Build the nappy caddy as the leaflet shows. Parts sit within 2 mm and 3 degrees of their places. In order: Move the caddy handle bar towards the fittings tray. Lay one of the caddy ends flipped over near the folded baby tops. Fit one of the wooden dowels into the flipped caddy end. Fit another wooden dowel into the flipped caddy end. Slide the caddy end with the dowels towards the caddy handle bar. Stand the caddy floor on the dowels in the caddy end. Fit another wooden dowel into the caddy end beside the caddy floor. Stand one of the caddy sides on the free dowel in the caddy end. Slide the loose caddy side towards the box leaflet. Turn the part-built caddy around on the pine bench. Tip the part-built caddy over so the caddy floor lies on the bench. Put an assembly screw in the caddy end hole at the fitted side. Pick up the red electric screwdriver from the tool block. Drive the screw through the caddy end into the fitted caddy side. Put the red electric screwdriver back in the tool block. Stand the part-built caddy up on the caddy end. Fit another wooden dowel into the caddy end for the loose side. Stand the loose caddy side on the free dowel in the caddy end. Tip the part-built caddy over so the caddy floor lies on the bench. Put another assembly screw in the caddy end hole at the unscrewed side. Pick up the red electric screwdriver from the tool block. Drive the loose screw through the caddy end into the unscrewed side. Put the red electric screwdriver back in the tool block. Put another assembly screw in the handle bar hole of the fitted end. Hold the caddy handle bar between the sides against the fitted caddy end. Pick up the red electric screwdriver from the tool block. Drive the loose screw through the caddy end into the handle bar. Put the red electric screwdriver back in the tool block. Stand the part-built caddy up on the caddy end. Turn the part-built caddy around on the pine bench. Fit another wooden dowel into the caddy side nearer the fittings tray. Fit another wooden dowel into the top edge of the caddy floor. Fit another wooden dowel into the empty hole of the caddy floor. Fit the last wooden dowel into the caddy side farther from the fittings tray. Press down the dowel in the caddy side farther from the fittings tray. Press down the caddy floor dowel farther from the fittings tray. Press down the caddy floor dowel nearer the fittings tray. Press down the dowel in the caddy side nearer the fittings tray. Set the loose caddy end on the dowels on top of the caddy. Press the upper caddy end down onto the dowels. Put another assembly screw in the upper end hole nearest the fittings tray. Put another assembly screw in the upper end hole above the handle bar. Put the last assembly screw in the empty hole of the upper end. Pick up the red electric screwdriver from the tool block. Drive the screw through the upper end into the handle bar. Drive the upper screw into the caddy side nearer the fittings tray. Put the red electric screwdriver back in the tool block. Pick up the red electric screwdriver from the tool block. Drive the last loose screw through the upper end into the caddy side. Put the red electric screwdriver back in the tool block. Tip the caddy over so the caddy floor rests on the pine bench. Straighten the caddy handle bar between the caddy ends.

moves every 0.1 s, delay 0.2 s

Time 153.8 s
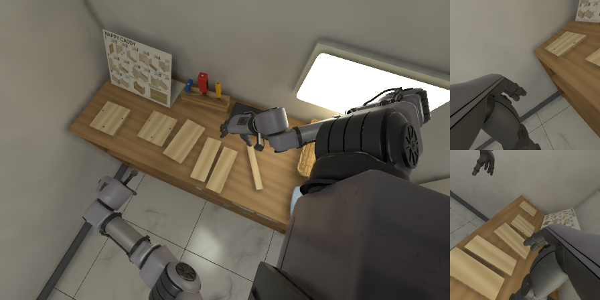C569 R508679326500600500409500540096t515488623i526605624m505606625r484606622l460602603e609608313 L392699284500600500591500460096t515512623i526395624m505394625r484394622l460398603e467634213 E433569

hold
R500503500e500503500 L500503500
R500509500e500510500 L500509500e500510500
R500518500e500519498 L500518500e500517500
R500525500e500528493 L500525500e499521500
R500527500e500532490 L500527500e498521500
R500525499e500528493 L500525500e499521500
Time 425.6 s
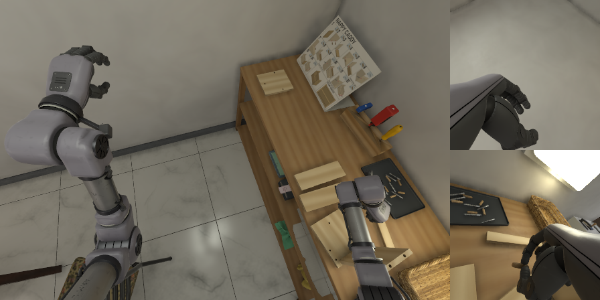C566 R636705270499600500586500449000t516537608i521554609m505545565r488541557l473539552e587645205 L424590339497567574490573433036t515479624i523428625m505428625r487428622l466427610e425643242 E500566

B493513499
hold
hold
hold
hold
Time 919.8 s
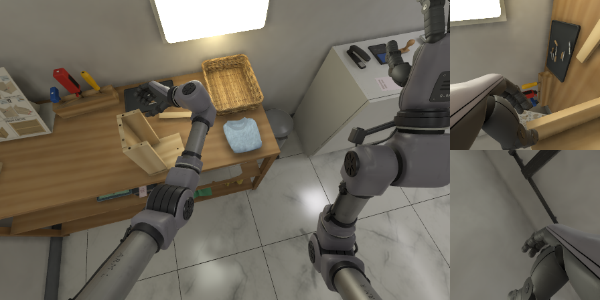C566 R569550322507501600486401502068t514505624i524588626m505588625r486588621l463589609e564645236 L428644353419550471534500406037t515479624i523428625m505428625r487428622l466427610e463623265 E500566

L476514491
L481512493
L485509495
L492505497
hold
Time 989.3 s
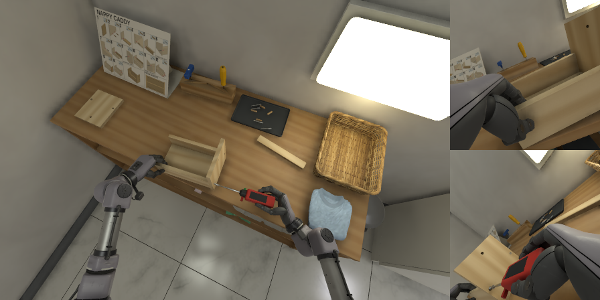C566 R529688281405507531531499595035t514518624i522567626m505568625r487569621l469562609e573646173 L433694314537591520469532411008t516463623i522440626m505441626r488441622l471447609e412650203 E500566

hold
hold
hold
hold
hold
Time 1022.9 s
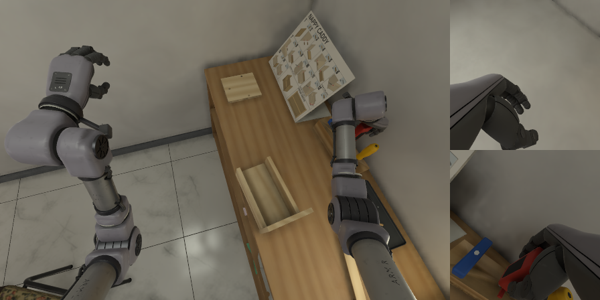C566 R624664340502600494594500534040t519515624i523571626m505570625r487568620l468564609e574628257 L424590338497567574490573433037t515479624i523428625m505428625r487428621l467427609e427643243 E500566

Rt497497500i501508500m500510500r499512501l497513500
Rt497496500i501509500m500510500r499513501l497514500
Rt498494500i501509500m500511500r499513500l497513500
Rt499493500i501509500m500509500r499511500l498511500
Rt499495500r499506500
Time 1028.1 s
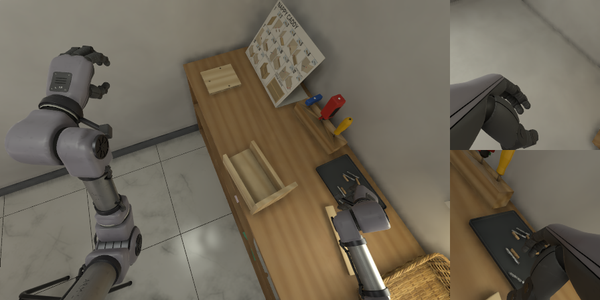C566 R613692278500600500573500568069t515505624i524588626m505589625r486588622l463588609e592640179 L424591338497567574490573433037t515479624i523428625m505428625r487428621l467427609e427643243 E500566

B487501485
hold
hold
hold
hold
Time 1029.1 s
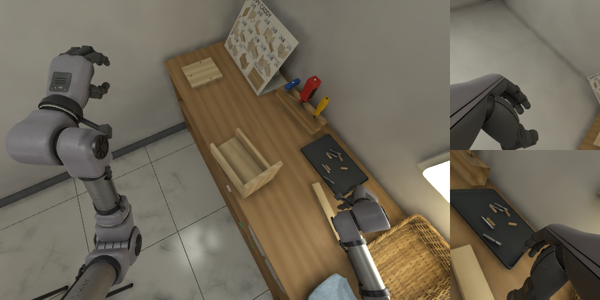C566 R613692278500600500573500568069t515505624i524588626m505589625r486588622l463588609e592641179 L424590339497567574490573433037t515479624i523428625m505428625r487428621l467427609e427643243 E500566

Rt500487500i501514500m500512501r503461479l507467496
Rt500485499i501514499m500515500r503456455l510449474
Rm500512499r502472451l508460452
Rm500507499
Rl500499476
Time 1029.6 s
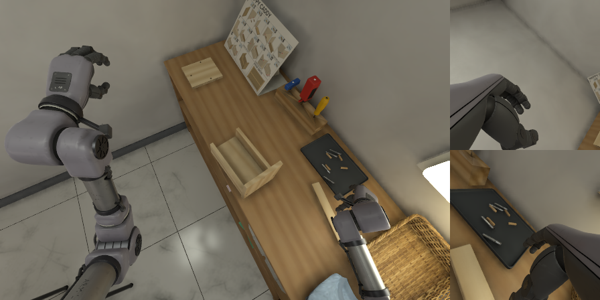C566 R613692278500600500573500568096t515489623i526604625m505603626r489541581l473538586e592641179 L424590338497567574490573433037t515479624i523428625m505428625r487428621l467427609e427643243 E500566

Rr500500496l500500493
Rl500501496
R500500503t500506501i500498500m500498500
R500500514t500509501i500496500m500495500
R500500526t500509501i500496500
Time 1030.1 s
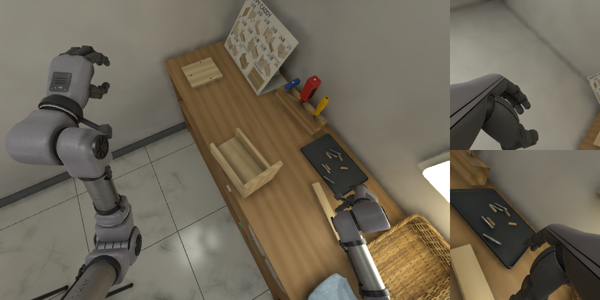C566 R613692279500600500573500568096t515489623i526603625m505606625r489540566l473537560e591641180 L424590338497567574490573433037t515479624i523428625m505428625r487428621l467427609e427643243 E500566

R500499534t500506500i500500499m500495500
R500499535t500506500i500503498m500495500
R501499529t500506500m500495500
R500500520t500506500i501509498m500495500
R500500510t500507500m500495500
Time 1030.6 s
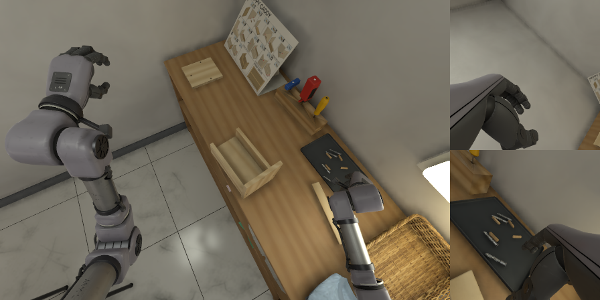C566 R613692294500600500573500568080t515501624i525595627m505598625r489540566l473537560e585647195 L424590339497567574490573433037t515479624i523428625m505428625r487428621l467427609e427643243 E500566

Rt500506500m500495500
Rt500506500m500495500
Rt500505500m500495500
Rt500505500m500495500
Rt500504500m500495500
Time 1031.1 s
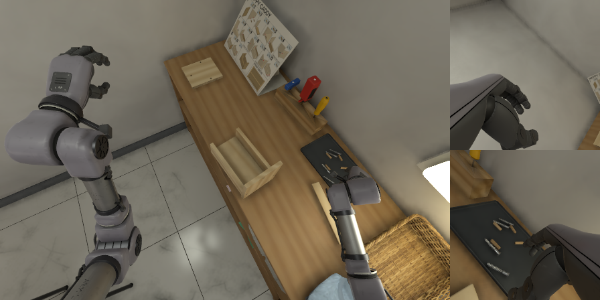C566 R613692296500600500573500568071t515510624i526602626m505591625r489540566l473537560e584647198 L424590338497567574490573433037t515479624i523428625m505428625r487428621l467427609e427643243 E500566

R500500500t500503500m500495500
Rt500503500m500495500
Rt500503500m500495500
Rm500495500
Rt500502500m500495500
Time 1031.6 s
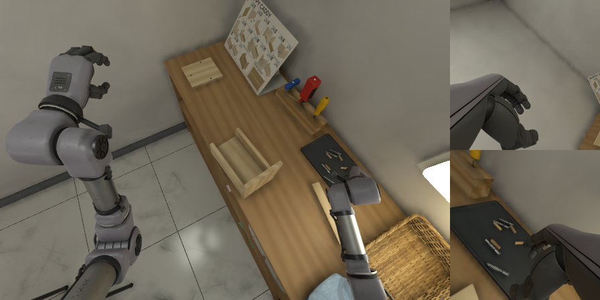C566 R613692296500600500573500568062t515515624i526602626m505583625r489540566l473537560e584647198 L424590338497567574490573433037t515479624i523428625m505428625r487428621l467427609e427643243 E500566

Rt500502500m500495500
Rt500502500m500495500
Rm500495500
Rt500502500m500495500
Rm500495500
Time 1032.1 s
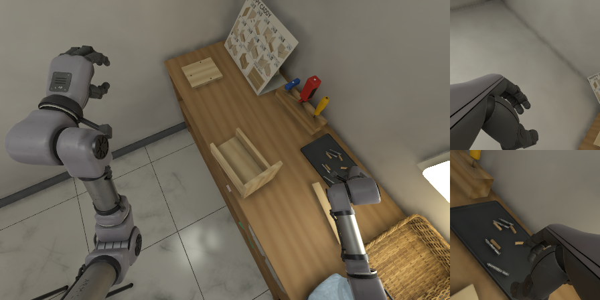C566 R613692296500600500573500568056t516518624i526602626m505575625r489540566l473537560e584647198 L424590338497567574490573433037t515479624i523428625m505428625r487428621l467427609e427643243 E500566

Rt499502500m500495500
Rt499502500m500495500
Rm500495500
Rt500502500m500495500
Rt500502500m500495500
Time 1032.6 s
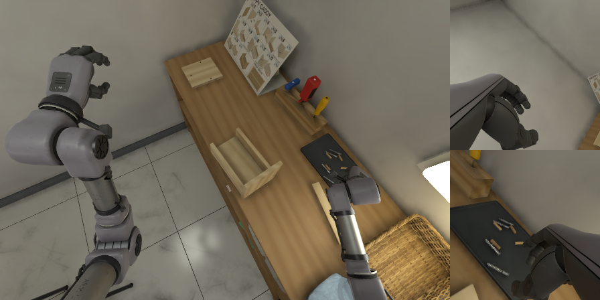C566 R613692296500600500573500568050t515520624i526602626m505568625r489540566l473537560e584647198 L424590338497567574490573433037t515479624i523428625m505428625r487428621l467427609e427643243 E500566

Rt500502500m500495500
Rt500502500m500495500
Rt500502500m500495500
Rt500503500m500495500
hold
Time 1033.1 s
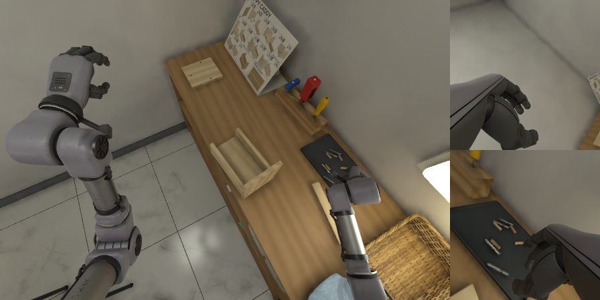C566 R613692296500600500573500568043t515522624i526602626m505560625r489540566l473537560e584647198 L424590338497567574490573433037t515479624i523428625m505428625r487428621l467427609e427643243 E500566

Rt500503500
Rt500503500
Rt500503500
Rt500503500
Rt500503500
Rt500503500
Rt500503500
Rt500503500
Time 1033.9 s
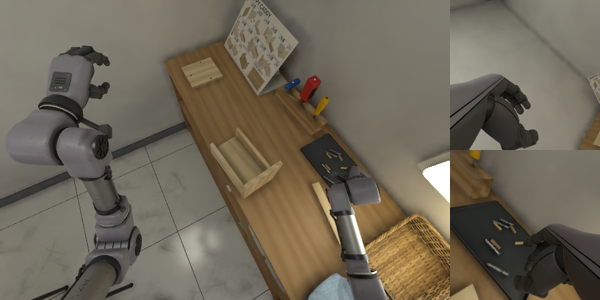C566 R613692296500600500573500568035t515530624i526602626m505557625r489540566l473537560e584647198 L424590338497567574490573433037t515479624i523428625m505428625r487428621l467427609e427643243 E500566

hold
Rt500502500
Rt500502500
Rt500503500
hold
Rt500503500
Rt500503500
Rt500502499i500499500m500497499l500500499
Rt502517493i499491502m500491495r500500498l500500498
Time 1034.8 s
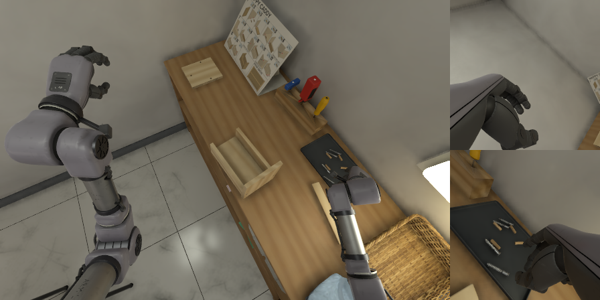C566 R613692296500600500573500568029t515535624i526602626m505557625r489540566l473537560e584647198 L424590338497567574490573433037t515479624i523428625m505428625r487428621l467427609e427643243 E500566

Rt500501500i500499500m500501500r500499500l500501500
Ri500502498m500503501r500500501
Rr500500501l500500501
hold
R497505503500498500500
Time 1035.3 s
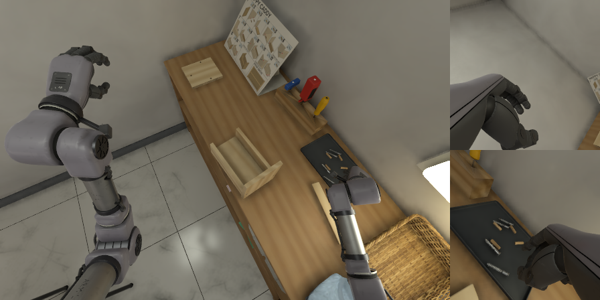C566 R613692296500600500573500568020t515540624i525595627m505556625r489540566l473538560e584647198 L424590338497567574490573433037t515479624i523428625m505428625r487428621l467427609e427643243 E500566

R493511507500495500500
R491518509500493500500t501511496i500502500m500495498r500500499l500500499
R492521509501494500500t503528487i500492502m500486493r500500497l500500498
R496520505501496500500t500498501i501505498m500501501r500500501l500501500
R498517502i500504498m500504502r500500501l500500501
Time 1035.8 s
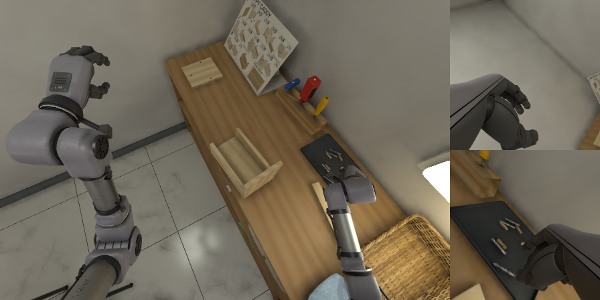C566 R611697299500600500568500573017t516543623i525596627m505554624r489540566l473538559e580649200 L424590339497567574490573433037t515479624i523428625m505428625r487428621l467427609e427643243 E500566

R500511500i501506498
R500505500i500499499
Rt499496501
Ri500497499
Ri500496500
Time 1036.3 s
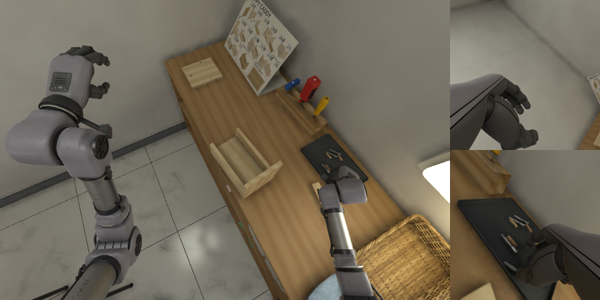C566 R610702300500600501566499575020t516540624i525596626m505556625r489540566l473538560e578650201 L424590339497567574490573433037t515479624i523428625m505428625r487428621l467427609e427643243 E500566

Rt500496501i500496500
Ri499495500
Ri500496500
Ri500495500
R500495499t500497500i500495500
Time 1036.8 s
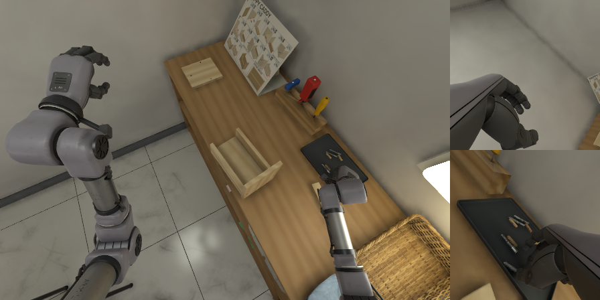C566 R610702300500600501566499575019t515539624i524590625m505556625r489540566l473538560e578650201 L424590339497567574490573433037t515479624i523428625m505428625r487428621l467427609e427643243 E500566

R500485499i500495500
R501479499i500495500
R501480500t500498500i500495500
R500487500t500498500i500495500
Ri500495500
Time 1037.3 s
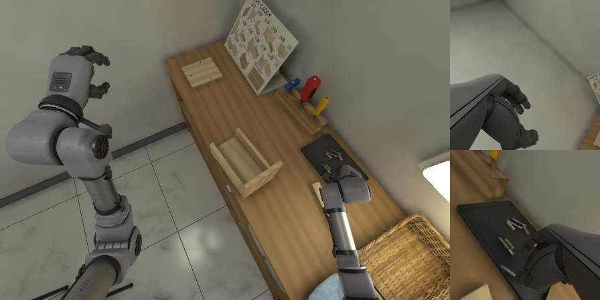C566 R610696300500600501566499575019t515535624i524583625m505556625r489540566l473538560e581649200 L424590339498567574490573433037t515479624i523428625m505428625r487428621l467427609e427643243 E500566

R500499500t500498500i500495500
Ri500495500
Rt500498500i500495500
Ri500495500
Ri500495500
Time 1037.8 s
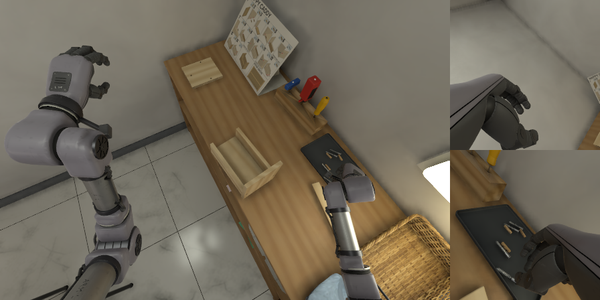C566 R610694300500600500566499575018t515533624i523575625m505556625r489540566l473538560e581648200 L424590338497567574490573433037t515479624i523428625m505428625r487428621l467427609e427643243 E500566

Rt500499500i500495500
Ri500495500
Ri500495500
Rt500499500i499495500
Ri499495500
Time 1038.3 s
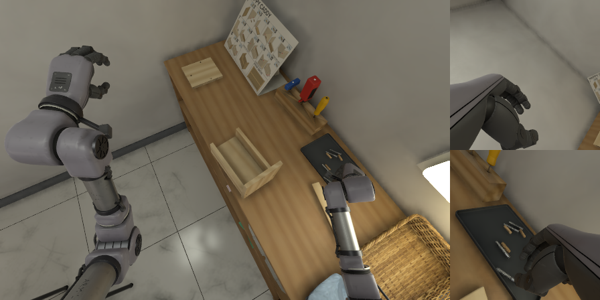C566 R610694300500600500566499575016t515531624i522568625m505556625r489540566l473538560e581648200 L424590338497567574490573433037t515479624i523428625m505428625r487428621l467427609e427643243 E500566

Ri499495500
Ri499494500
Ri499494500
Rt502517495i499492497m500492496r500500499l500500499
Rt504535485i499484492m500484491r500500497l500500497
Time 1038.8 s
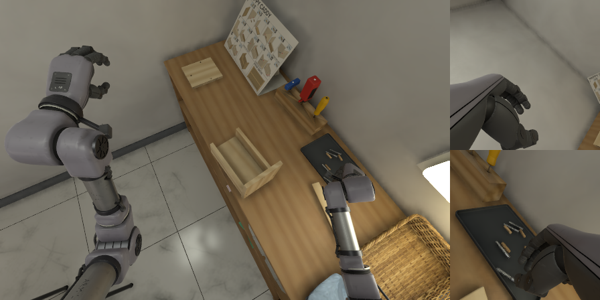C566 R610694300500600500566499575012t515530624i522560626m505556625r489540566l473538560e581648200 L424590338497567574490573433037t515479624i523428625m505428625r487428621l467427609e427643243 E500566

Rt500500501i500500501m500502501r500500501l500500499
Rt499494504i500504503r500500501l500500501
Rt499491503i500504501m500507503
Rt499497501i500501500m500503501
Rt500500501
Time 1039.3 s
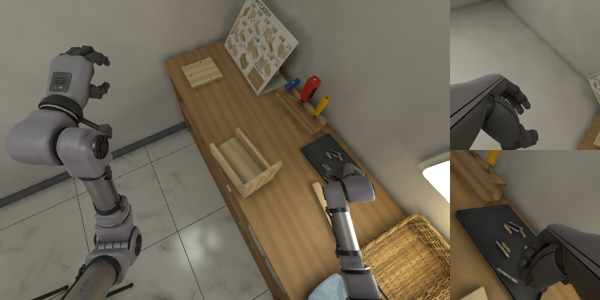C566 R610694300500600500566499575003t515538624i521556626m505555625r489540566l473538559e581648200 L424590338497567574490573433037t515479624i523428625m505428625r487428621l467427609e427643243 E500566

hold
Rt500501500
hold
hold
R500507498499498501500
R501516495499496501500
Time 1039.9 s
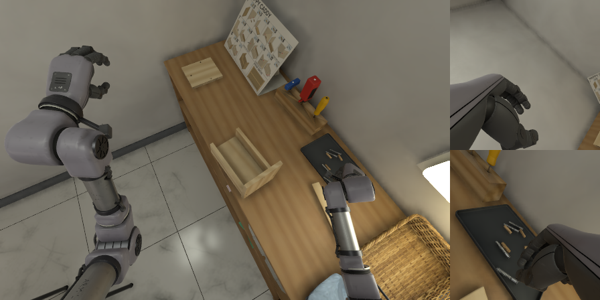C566 R610694300500600500566499575004t515537624i521557625m505556625r489540566l473538560e581648200 L424590338497567574490573433037t515479624i523428625m505428625r487428621l467427609e427643243 E500566

R502521495
R501520497
R499512500
R499505500
hold
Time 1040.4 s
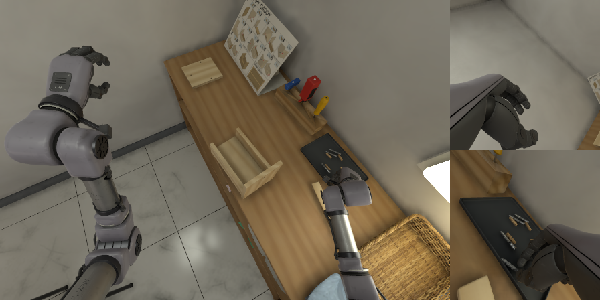C566 R610702298499600499564501577004t515538624i521557625m505556625r489540566l473538560e580649199 L424590338497567574490573433037t515479624i523428625m505428625r487428621l467427609e427643243 E500566

hold
Rt500499501
hold
hold
hold
R501500499500498499500
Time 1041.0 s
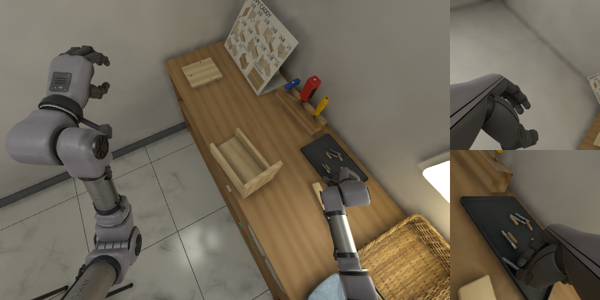C566 R610703298499600500564501577003t515538624i521557625m505556625r489540566l473538560e580649199 L424590339497567574490573433037t515479624i523428625m505428625r487428621l467427609e427643243 E500566

R504500497500493499500t500498500
R507500495500488500500
R509500494500486500500
R508499496500487500500
R504496498500492500500t500501500
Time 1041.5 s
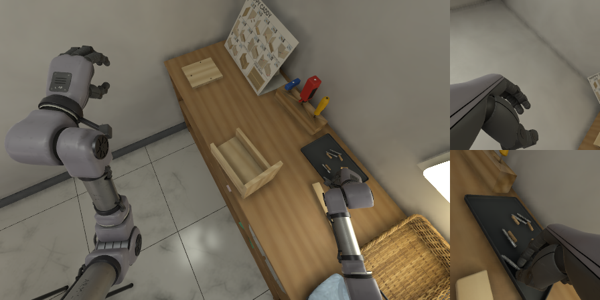C566 R612703297500600499554501584005t515537624i521557625m505556625r489540566l473538560e585647196 L424590338498567574490573433037t515479624i523428625m505428625r487428621l467427609e427643243 E500566

R501491499
R500481500
R500474500
R500480500500500501500
hold
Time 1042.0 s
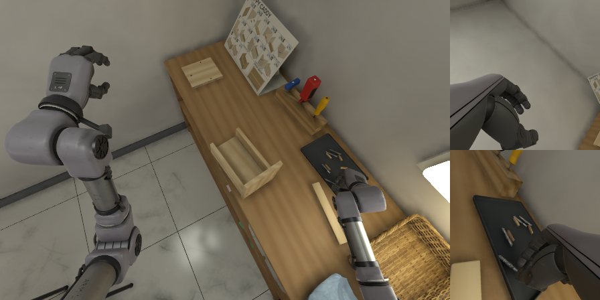C566 R614697296501600500546500589004t515537624i521557625m505556625r489540566l473538560e592643193 L424590338497567574490573433037t515479624i523428625m505428625r487428621l467427609e427643243 E500566

hold
hold
hold
R501501502501501499500t500498500i500502500m500502500
R500503503502503499500t500495500i500505500m500505500
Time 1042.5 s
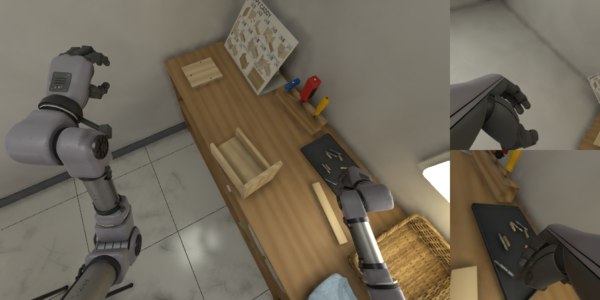C566 R613694296500600500546501589004t515537624i521557625m505556625r489540566l473538560e593643193 L424590338497567574490573433037t515479624i523428625m505428625r487428621l467427609e427643243 E500566

R499505504503505498500t500491500i501508500m500509500
R498505504503505498500t500491500i501508500m500508500
R499505504503505498500t500494500
R499504504502504499500
R500503503502503499500
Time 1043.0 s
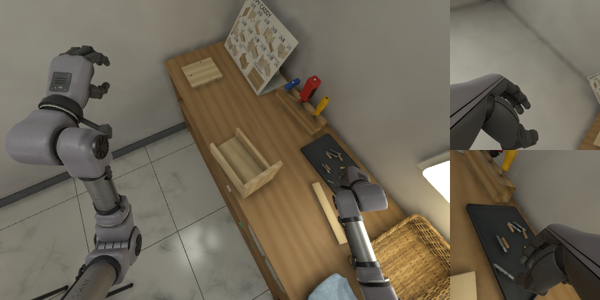C566 R613696298502600503551496586021t515529624i522565625m505565625r489540566l473538560e588645194 L424590338497567574490573433037t515479624i523428625m505428625r487428621l467427609e427643243 E500566

R499502502502503499500
R500501501
hold
hold
R500500500
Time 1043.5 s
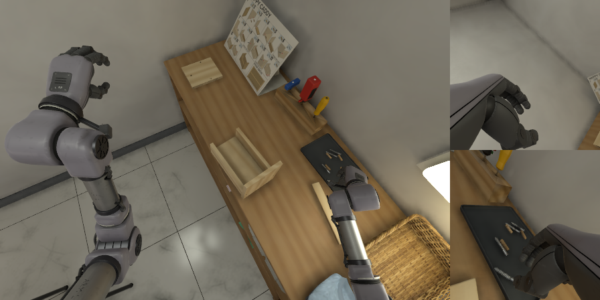C566 R613697299504600506556493583023t515527624i522566625m505566625r489540566l473538560e586646195 L424590338497567574490573433037t515479624i523428625m505428625r487428621l467427609e427643243 E500566

R500501500
R500507500
R500513500
R499515499
R499514499
